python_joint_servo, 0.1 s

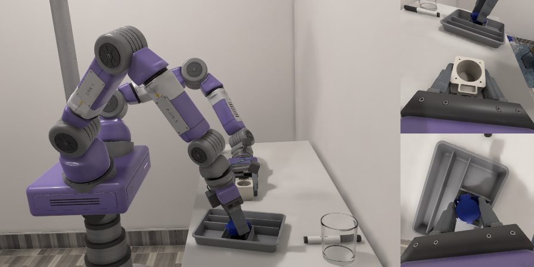R joints 11 33 -15 110 7 17 131, 475 -316 48, 29 10 -95, 31 -95 0, 49. L joints 8 65 10 90 54 42 39, 493 -66 24, 0 -88 -47, -100 0 0, 58. Torso joints 195. Camera 489 -1250 555, -10 96 -27, 99 8 -8
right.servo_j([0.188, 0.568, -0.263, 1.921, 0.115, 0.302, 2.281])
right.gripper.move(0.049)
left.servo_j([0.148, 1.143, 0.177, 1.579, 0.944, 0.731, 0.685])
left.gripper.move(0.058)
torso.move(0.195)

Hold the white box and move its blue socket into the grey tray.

right.gripper.move(0.070)
left.servo_j([0.149, 1.145, 0.178, 1.577, 0.944, 0.729, 0.683])
left.gripper.move(0.048)
